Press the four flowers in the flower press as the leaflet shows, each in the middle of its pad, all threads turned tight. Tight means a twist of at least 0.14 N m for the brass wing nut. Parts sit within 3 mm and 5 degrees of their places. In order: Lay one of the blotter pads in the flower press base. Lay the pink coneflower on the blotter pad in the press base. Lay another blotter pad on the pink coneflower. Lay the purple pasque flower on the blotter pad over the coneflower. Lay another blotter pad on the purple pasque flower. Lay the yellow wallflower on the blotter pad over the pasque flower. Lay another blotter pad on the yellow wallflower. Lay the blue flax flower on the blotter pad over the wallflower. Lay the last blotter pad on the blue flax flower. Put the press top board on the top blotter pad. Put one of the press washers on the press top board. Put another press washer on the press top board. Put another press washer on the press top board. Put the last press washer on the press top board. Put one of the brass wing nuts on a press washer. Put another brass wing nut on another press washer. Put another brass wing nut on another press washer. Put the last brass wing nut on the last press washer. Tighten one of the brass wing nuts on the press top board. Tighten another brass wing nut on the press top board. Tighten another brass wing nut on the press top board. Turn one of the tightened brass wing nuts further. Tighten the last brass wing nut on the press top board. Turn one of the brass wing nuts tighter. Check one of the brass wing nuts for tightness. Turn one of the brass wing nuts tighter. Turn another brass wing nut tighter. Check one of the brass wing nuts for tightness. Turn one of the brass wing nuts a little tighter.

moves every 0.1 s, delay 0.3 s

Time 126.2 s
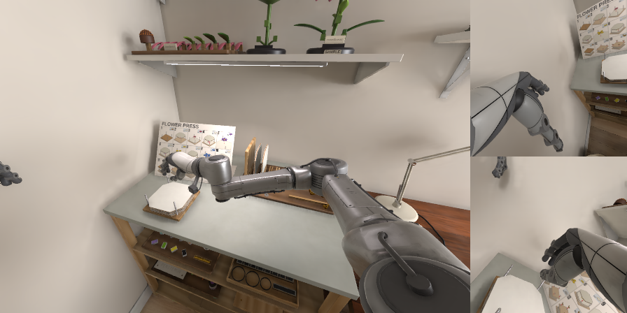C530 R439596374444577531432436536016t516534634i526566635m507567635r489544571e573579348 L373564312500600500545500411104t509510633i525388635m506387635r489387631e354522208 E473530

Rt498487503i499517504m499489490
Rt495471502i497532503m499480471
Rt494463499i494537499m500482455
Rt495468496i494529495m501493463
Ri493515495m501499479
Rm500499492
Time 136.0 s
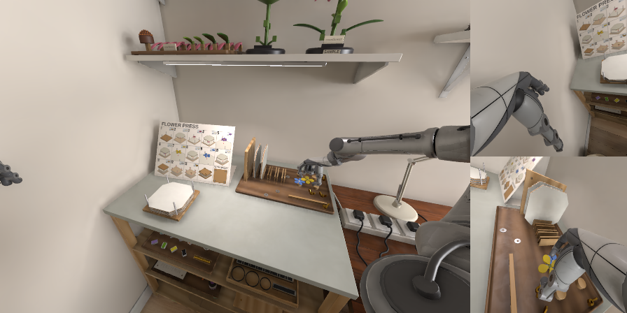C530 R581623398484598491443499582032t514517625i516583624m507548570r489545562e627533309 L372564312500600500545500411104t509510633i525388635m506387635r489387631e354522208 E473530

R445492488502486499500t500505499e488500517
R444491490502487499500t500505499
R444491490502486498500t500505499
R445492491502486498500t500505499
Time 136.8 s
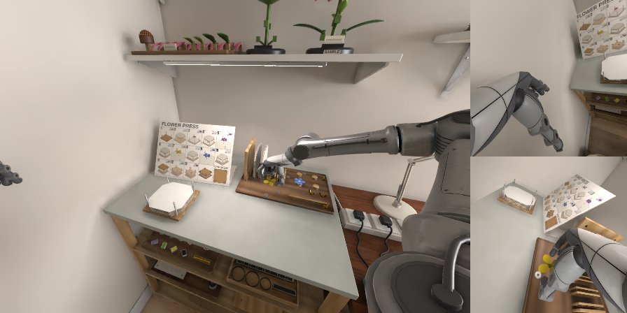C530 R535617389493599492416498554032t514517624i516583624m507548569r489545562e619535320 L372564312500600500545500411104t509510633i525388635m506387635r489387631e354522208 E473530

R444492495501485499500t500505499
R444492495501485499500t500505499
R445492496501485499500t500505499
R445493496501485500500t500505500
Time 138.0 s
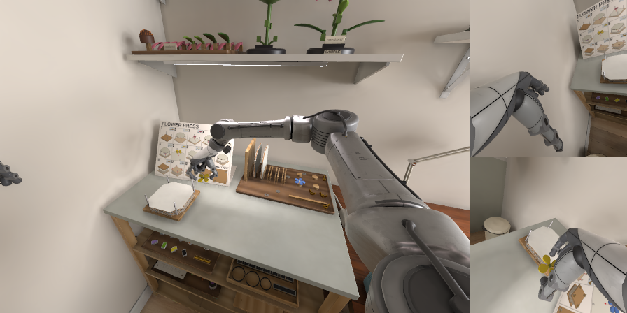C530 R465610384502600493401501489032t514517624i516583624m507548569r489545562e568544351 L373564312500600500545500411104t509510633i525388635m506387635r489387631e354522207 E473530

R454504495500486501500t499505500
R463505496500489501500t499505500
R473505496500491501500t500505499e453507490
R484503497500494501500t500505499e467505492
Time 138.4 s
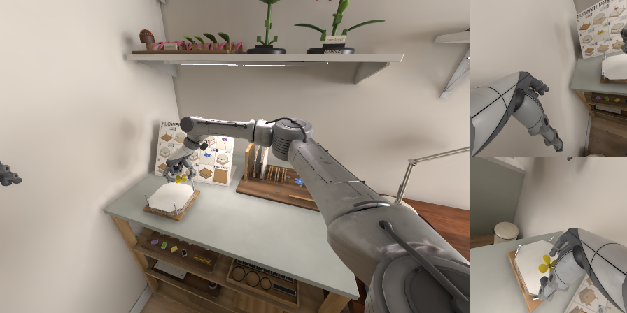C530 R443610383503600493406501467032t514517624i516583624m507548569r489545562e541550353 L373564312500600500545500411104t509510633i525388635m506387635r489387631e355522207 E473530

R492501498t500505499e480504496
R498500499501499500500t499505499
R501500499t499505499
Rt499505499
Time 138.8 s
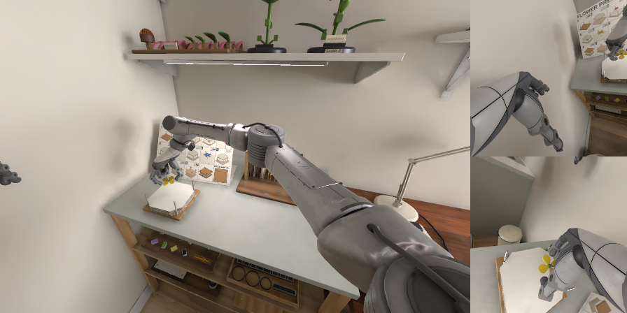C530 R432612382503600492410500456032t514517624i516583624m507548569r489545562e523553350 L373564312500600500545500411104t509510633i525388635m506387635r489387631e355522207 E473530

Rt499505500
Rt499505500
Rt499505500
Rt499505499
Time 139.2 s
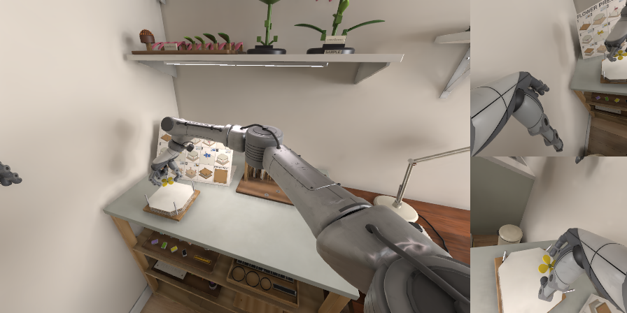C530 R431613382504600493411500455032t514517624i516583624m507548569r489545562e521554350 L373564312500600500545500411104t509510633i525388635m506387635r489387631e355522207 E473530

Rt499505499
Rt499505499
Rt499505499
R503499499t499505499
R504499500t499505499
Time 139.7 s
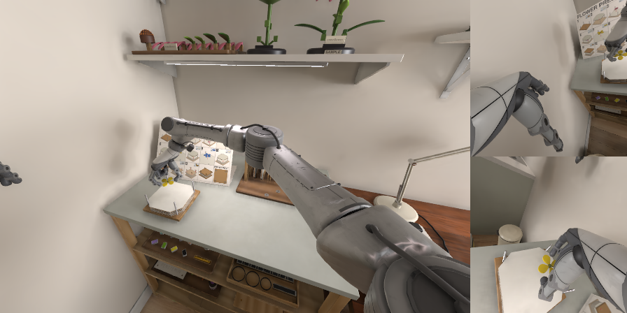C530 R431613382504600493411500455032t514517624i516583624m507548569r489545562e522554350 L373564312500600500545500411104t509510633i525388635m506387635r489387631e355522207 E473530

Rt499505500
R502499499t499505500
Rt499505500
Rt499505499
R502500499t499505499
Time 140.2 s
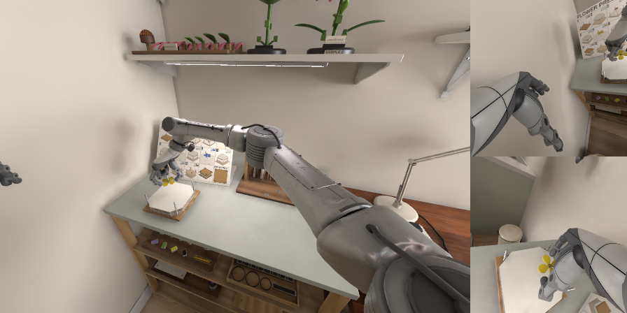C530 R432613382504600493411500455032t514517624i516583624m507548569r489545562e522554350 L373564312500600500545500411104t509510633i525388635m506387635r489387631e355522207 E473530

R502503498501500501500t499505499
R503509498502500502500t499505499
R503515497504500502500t499505499
R503520497504500502500t499505499
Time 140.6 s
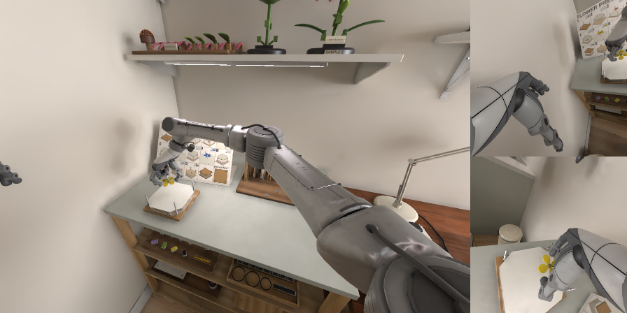C530 R432613382504600493411500455032t514517624i516583624m507548569r489545562e522554350 L373564312500600500545500411104t509510633i525388635m506387635r489387631e355522207 E473530

R503523498503500502500t499505499
R502522499t499505500
R502519499501500501500t499505500
R501512499t499505500
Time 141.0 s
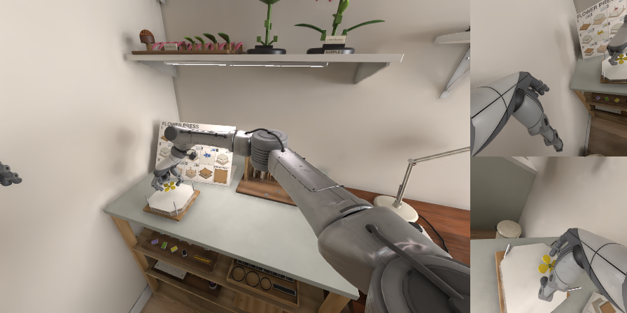C530 R432620382501600498411500455032t514517624i516583624m507548569r489545562e526557351 L373564312500600500545500411104t509510633i525388635m506387635r489387631e355522207 E473530

R502507499t499505499
R501503499t499505499
Rt499505499
Rt499505499
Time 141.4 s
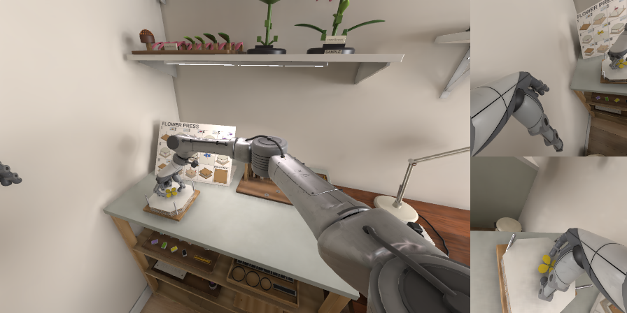C530 R432628382500600499411500455032t514517625i516583624m507548569r489545562e527562351 L373564312500600500545500411104t509510633i525388635m506387635r489387631e355522207 E473530

Rt499505499
Rt499505499
Rt499505500
Rt499505500
Rt499505500
Rt499505499
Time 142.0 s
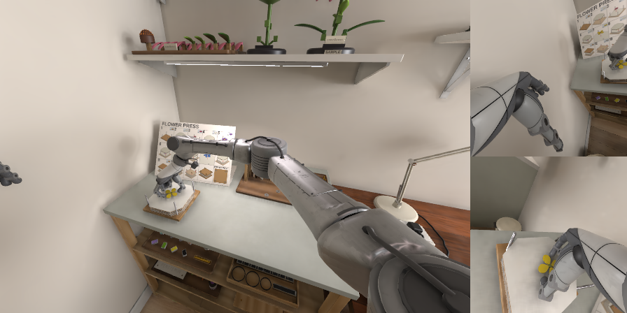C530 R432629382500600499411500455032t514517624i516583624m507548569r489545562e526563351 L373564312500600500545500411104t509510633i525388635m506387635r489387631e355522207 E473530

R502498499t499503500i500497500
Rt500501500i500499500e495497499
R502497499t500499501i500500501
R502496499i500501501
R502495499t500499502i500501502
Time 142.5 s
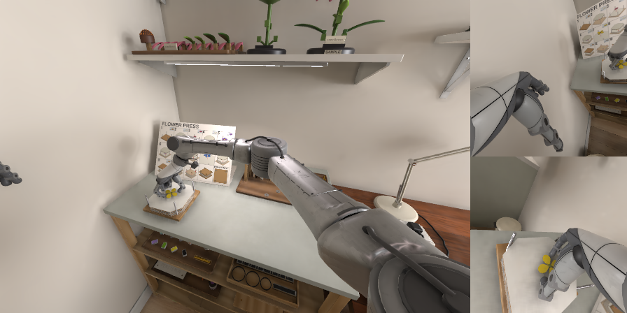C530 R432628382500600499411500455032t514517625i516583624m507548569r489545562e526563351 L373564312500600500545500411104t509510633i525388635m506387635r489387631e355522207 E473530

R502492499i500501502
R502485499t500499501i500502502
R501475499t500499501i500502502m500500502r500499502
R501469499i500502501m500499506r500499505
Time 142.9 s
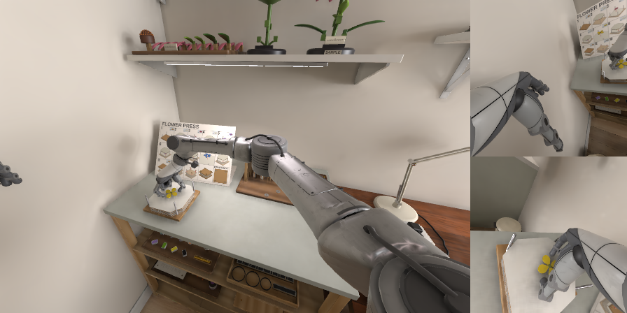C530 R432627382500600499411500455034t514516626i516585626m507548569r489545562e527561351 L373564312500600500545500411104t509510633i525388635m506387635r489387631e355522207 E473530

R501470499m500499508r500499506
R502478499m500500507r500499506
R502489499m500500505r500499505
R502497499
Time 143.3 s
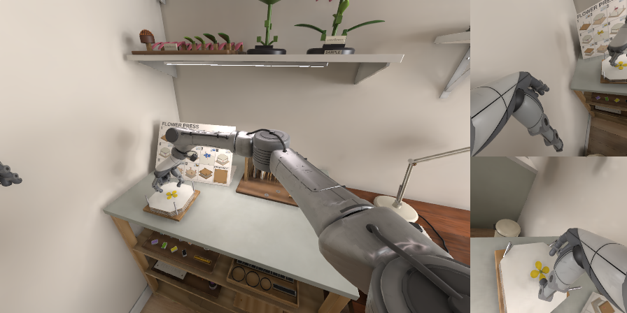C530 R432619382500600499411500455036t513515627i516587628m507548572r489544564e528557351 L373564312500600500545500411104t509510633i525388635m506387635r489387631e355522207 E473530

hold
Rm500500501
hold
hold
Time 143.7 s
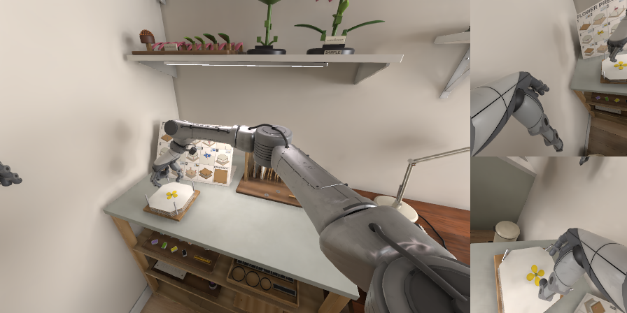C530 R432613382500600499411500455036t513515628i516587628m507547579r489543571e528554352 L373564312500600500545500411104t509510633i525388635m506387635r489387631e355522207 E473530

Rt500499500i500501501
Rt499495503i502506504m500501510
Rt497487506i504515507m499512533
Rt496480506i507519506m499542551
Rt497482502i507514503m500557542
Ri506506500m501552521
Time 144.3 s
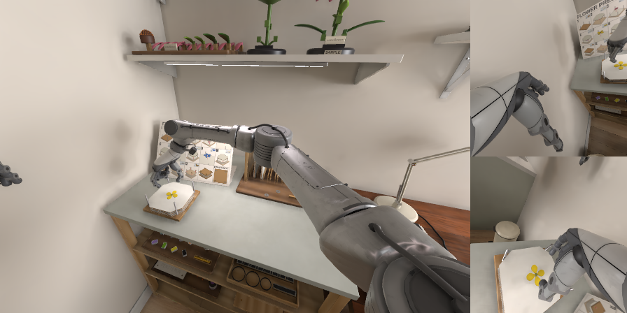C530 R432613382500600499411500455042t513511629i517592631m507547586r489543571e528554352 L373564312500600500545500411104t509510633i525388635m506387635r489387631e355522207 E473530

Rt499495499i503504499m501530504
Ri501504499
hold
Ri500501500
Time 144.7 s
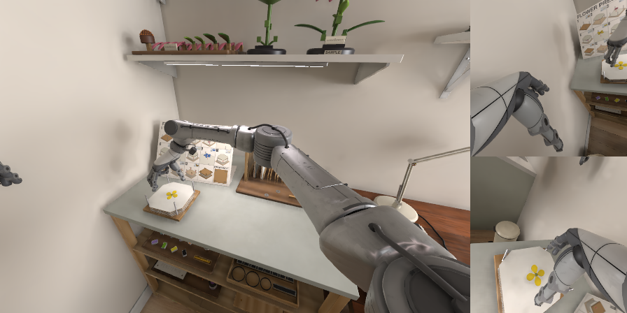C530 R432613382500600499411500455099t509492633i525609636m506605635r489543571e528554352 L373564312500600500545500411104t509510633i525388635m506387635r489387631e355522207 E473530

R504498499500501500500t501505501i500494501m500497500
R508495498t501508501i500490501m500493500
R516490497501503500500t502511501i500488501m500490500e515490504
R526484496502505499500t502511500i500490500m500489500
R537479498502507499500t502509500i500490500m500489500
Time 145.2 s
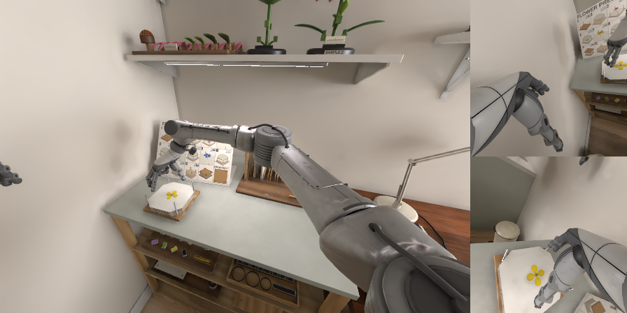C530 R433613382500600499410500456104t509491633i525611635m506612635r489543571e529554352 L373564312500600500545500411104t509510633i525388635m506387635r489387631e355522207 E473530

R545476500502508499500t502509500i500491500m500489500
R549477504502508499500t502509500i500490500m500489500e548479498
R550478508502509499500t502510500i500490500m500489500
R550479511503509500500t502510500i500490500m500489500
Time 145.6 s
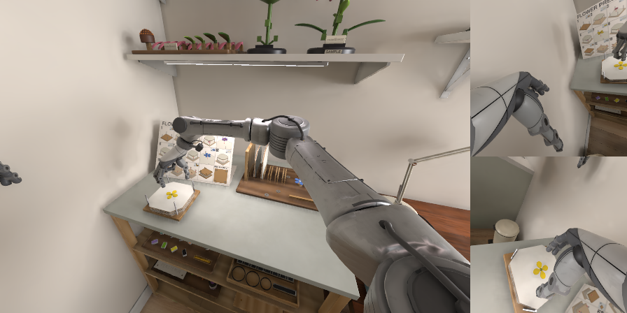C530 R442607381501600502408502462077t511505634i525597636m506598635r489543571e542547353 L373564312500600500545500411104t509510633i525388635m506387635r489387631e355522207 E473530

R550480512503509500500t502510500i500490500m500489500
R550482514503509501500t502509500i500490500m500489500e541488489
R550482516504509502500t502509500i500489499m500489500
R550484517504508502500t502509500i500493499m500489499
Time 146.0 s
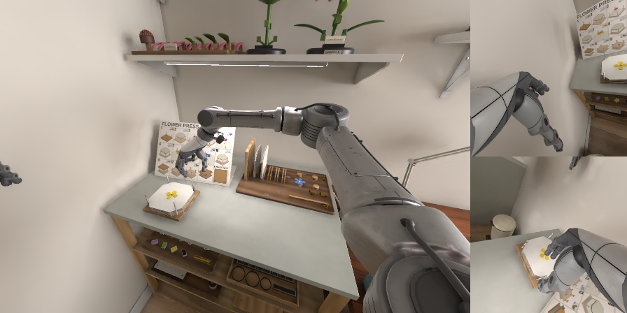C530 R463598384502600506403504474052t513516634i525584636m506585636r489543571e563539352 L373564312500600500545500411104t509510633i525388635m506387635r489387631e354522207 E473530

R550485518504508503500t502510500i500494500m500494500
R550487519504509504500t501503500i500496500m500496500e536495483
R549488521504510505500t501503500
R549489522504509506500
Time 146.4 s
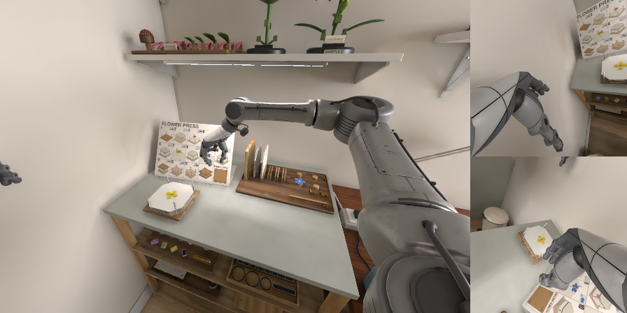C530 R483590391501599511401502487028t515527634i525572635m506571635r489543571e582534346 L373564312500600500545500411104t509510633i525388635m506387635r489387631e354522207 E473530

R549491523505509507500t500506499i500497499m500497499r500501498
R549493525505510508500t500501500i500499500m501500500r500500501
R548495526505510509500t500502500m500499500r500500501e523502484
R547499528505510510500t500499501m500502501e519503486
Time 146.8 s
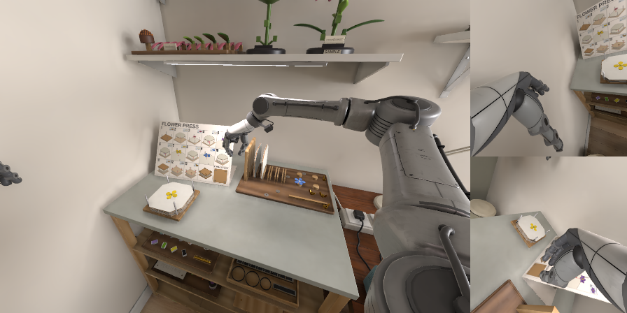C530 R504586401495598517400495500019t516532634i525568635m506567635r489543571e598533338 L372564312500600500545500411104t509510633i525388635m506387635r489387631e354522208 E473530

R543503530505510511500m500501500e515506489
R539509531504510512500
R533513530504509512500
R526516527504508510500
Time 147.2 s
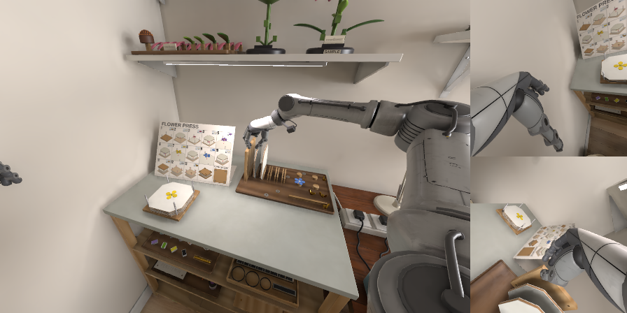C530 R523584413485595526403481514016t516535634i525567635m507566635r489543572e609534330 L372564312500600500545500411104t509510633i525388635m506387635r489387631e354522208 E473530

R518515522503507508500
R510512515503505506500
R504508508502503504500
R502504504501502502500
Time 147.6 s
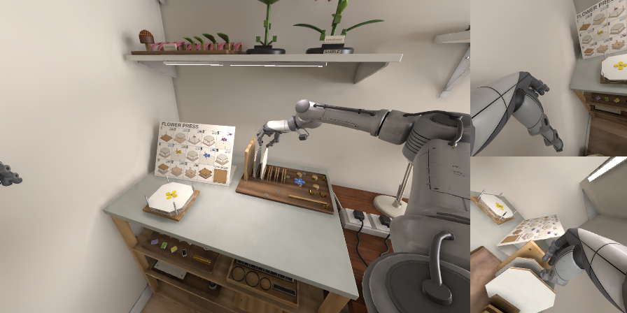C530 R537589426473590533410464525017t516534635i525567635m507567635r489543572e613540328 L372564312500600500545500411104t509510633i525388635m506387635r489387631e354522208 E473530

hold
hold
R499499498
hold
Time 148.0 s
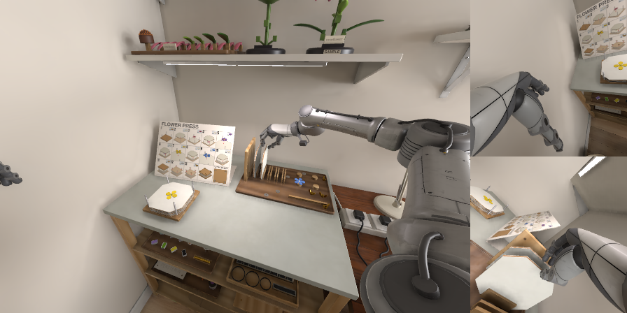C530 R540593431469588537414458529017t516534635i525567635m507567635r489543572e613544329 L372564312500600500545500411104t509510633i525388635m506387635r489387631e354522207 E473530

hold
hold
hold
R499499498
R498499498
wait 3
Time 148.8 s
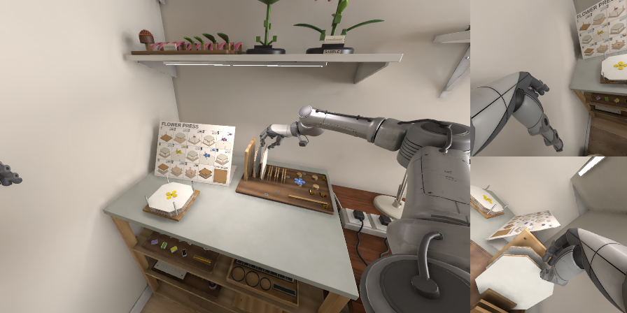C530 R540593431469588537414458529017t516534635i525567635m507567635r489543572e613544329 L372564312500600500545500411104t509510633i525388635m506387635r489387631e354522208 E473530

R500500498
R500502499
R500506499
R499510499
R499512499
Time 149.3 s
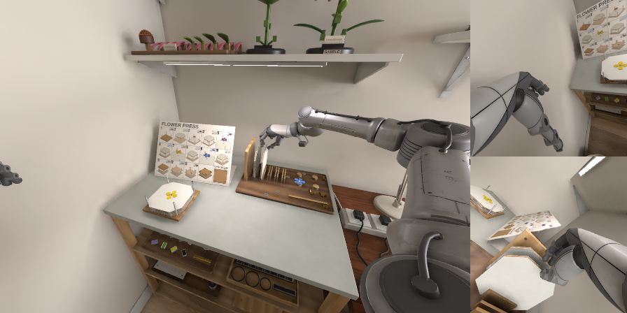C530 R539594431469588537414458529017t516534635i525567635m507567635r489543572e613544329 L372564312500600500545500411104t509510633i525388635m506387635r489387631e354522208 E473530

R500511499
R500508498
R500504498
hold
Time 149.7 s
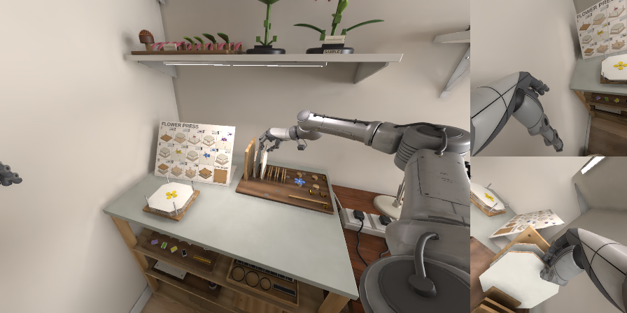C530 R539598431469588537414458529017t516534635i525567635m507567635r489543572e612546329 L372564312500600500545500411104t509510633i525388635m506387635r489387631e354522208 E473530

R500500499
hold
hold
Rt501503500i500499500m500498500
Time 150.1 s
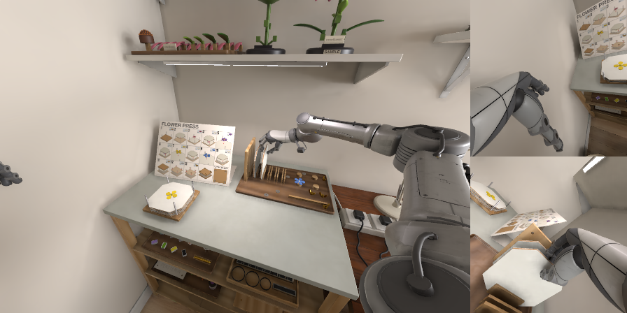C530 R539601431469588537414458529017t516534635i525567635m507567635r489543572e612547330 L372564312500600500545500411104t509510633i525388635m506387635r489387631e354522208 E473530

Rt501506500i500495500m500495500
Rt501506500
Rt501506500i500495500m500495500
Rt501506500i500495500m500495500
Rt500500499i500495500m500500499
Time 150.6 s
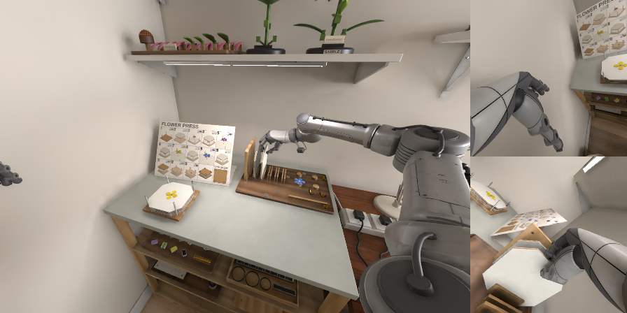C530 R539601431469588537414458529010t516538635i525564635m507564635r489543572e612548330 L372564312500600500545500411104t509510633i525388635m506387635r489387631e354522208 E473530

Rt500500499i500494500m500500499
Rt501508497i499498499m500496498r500500499
Rt502516496i499497498m500493498r500500497
Rt502520494i498496497m499492497
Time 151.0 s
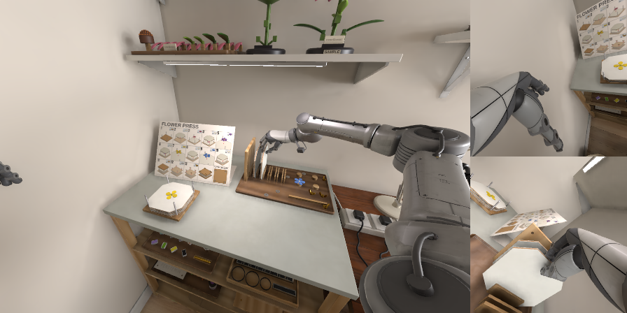C530 R539601431469588537414458529006t517539635i526560636m507562636r489543572e612548330 L372564312500600500545500411104t509510633i525388635m506387635r489387631e354522208 E473530

Rt502517494i499494497r500500497
Rt502516495i499493497m499491496r500500497
Rt501515495r500500497
R500496498t501515495r500500497
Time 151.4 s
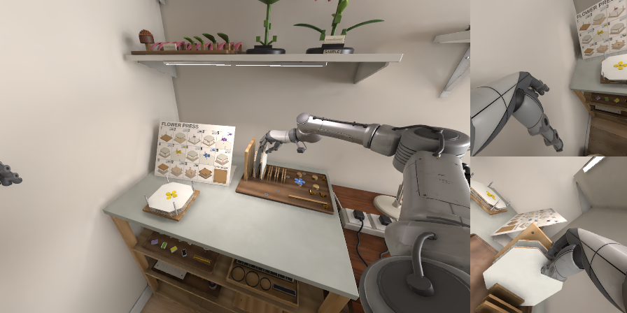C530 R539601431470588537414458529003t517542635i525560635m507562636r489543569e612548330 L372564312500600500545500411104t509510633i525388635m506387635r489387631e354522208 E473530

R500494498t501515495r500500497
R499490499499500498500t501515495r500501497e495491502
R498487499498500495500t501515495r500501497
R497482499497500491500t501515495m499491496
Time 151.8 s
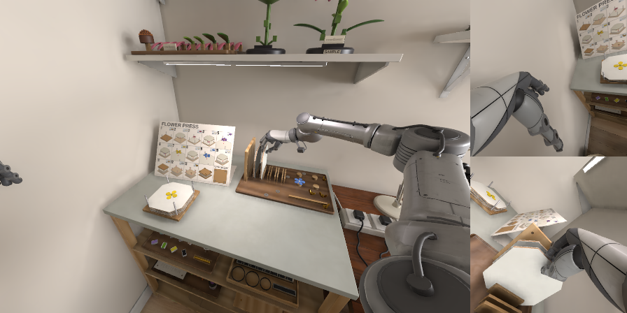C530 R539600431470588537414458529003t517542635i526560635m507562636r489543565e612547330 L372564312500600500545500411104t509510633i525388635m506387635r489387631e354522208 E473530

R497480499496500488500t501515495r500501498
R499477499496501487500t501515495
R502477498497501488500t501516495r500501499
R506477497498500491500t501516495r499502499
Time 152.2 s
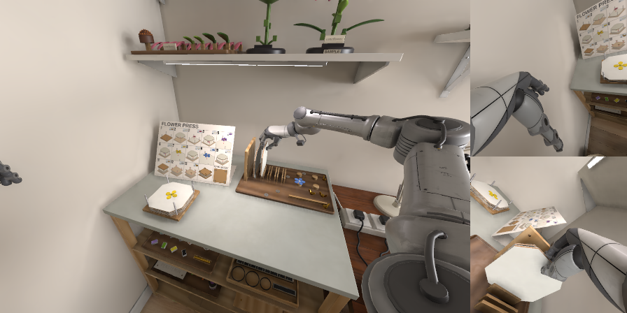C530 R539595431478591534410467530002t517542635i526559635m507561635r489544562e610542330 L372564312500600500545500411104t509510633i525388635m506387635r489387631e354522208 E473530

R508480496498500494500t501516494m500494497
R508484496t501516494
R506489497t501516494
R503494498t501516494
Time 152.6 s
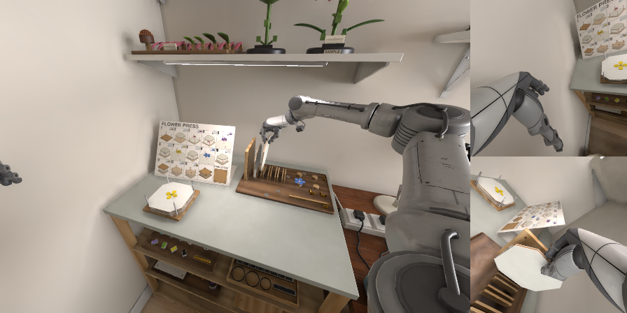C530 R541586430492595530407483531001t517542635i526559635m507559635r489546560e608536331 L372564312500600500545500411104t509510633i525388635m506387635r489387631e354522208 E473530

R501498498t501516494
Rt501516494
Rt501516494
Rt501516494
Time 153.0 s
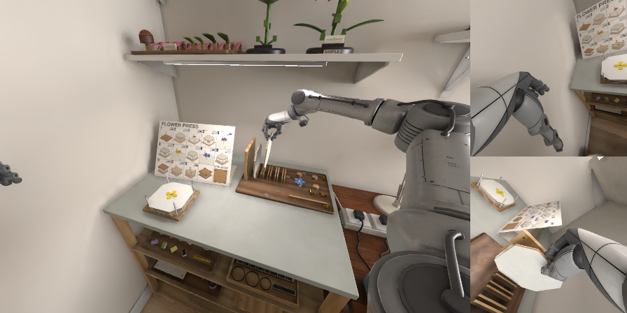C530 R543583430494595529406484532001t517542635i526559635m507559634r488547560e608534330 L372564312500600500545500411104t509510633i525388635m506387635r489387631e354522208 E473530

Rt501516494
R500498498500500499500t501516494
R498497494501499498500t501516494
R495496488502497496500t501516494
R490493478503495492500t501516494
R487489470505494489500t501516494e505487492
R482487464506492486500t501516494
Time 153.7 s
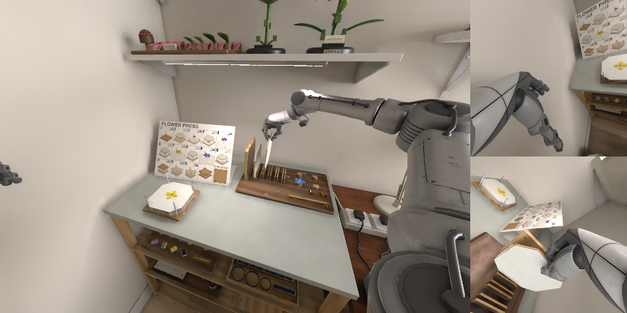C530 R543582428495595530406486531001t517542635i526559635m507559634r488547560e608534330 L372564312500600500545500411104t509510633i525388635m506387635r489387631e354522207 E473530

R480486460506491484500t501516494
R477486459506490484500t501516494
R476486459506490484500t501516494
R474485460505490484500t501516494
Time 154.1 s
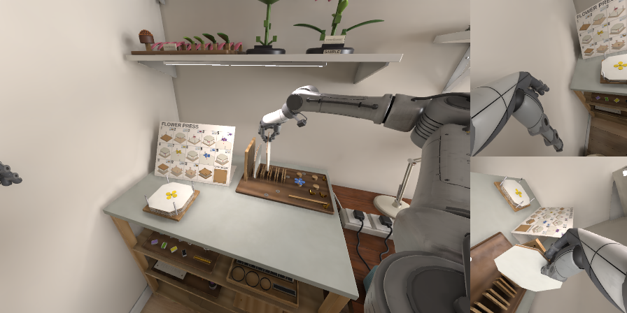C530 R537579416509592537402501520001t517542635i526559635m507559634r488547560e611529326 L372564312500600500545500411104t509510633i525388635m506387635r489387631e354522208 E473530

R471484461504490483500t501516494
R468483462504489483500t501516494e479488513
R465482463504489484500t501516495e473486516
R463482464504489484500t501516495e467486519
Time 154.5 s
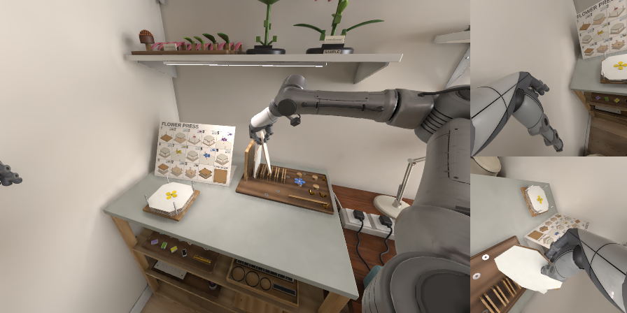C530 R528572400524585547403523507001t517542635i526559635m507559634r488547560e611526325 L372564312500600500545500411104t509510633i525388635m506387635r489387631e354522208 E473530

R460483466503488484500t501516495e461485521
R457483469503488484500t501516494e453483522
R454483471502488485500t501516494e447482521
R451484473502488485500t501516494e442482519
